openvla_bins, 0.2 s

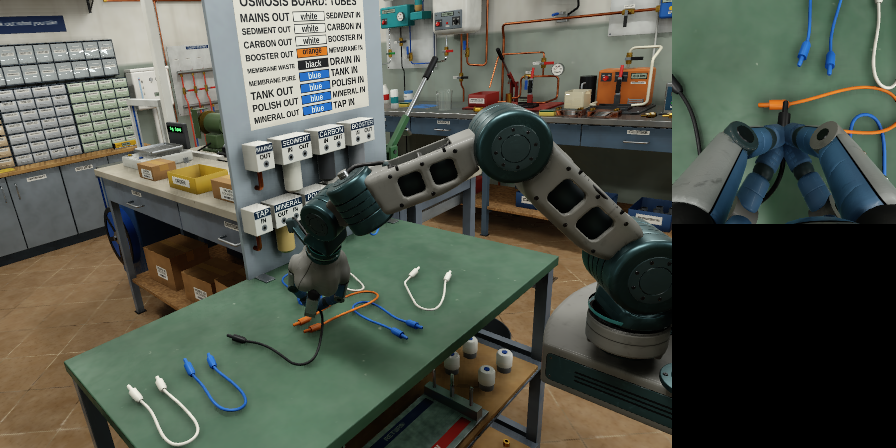R -43 152 957, -13 65 75, 98 21 -2, 1, tips 0 -9 159, 10 0 160, 0 11 158, -13 0 158. Base. Camera 538, -8 -94 -34

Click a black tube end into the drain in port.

166 117 142 114 128 117 0 128 128 128 128 128 128 128 128 128 128 128 128 128 128 128
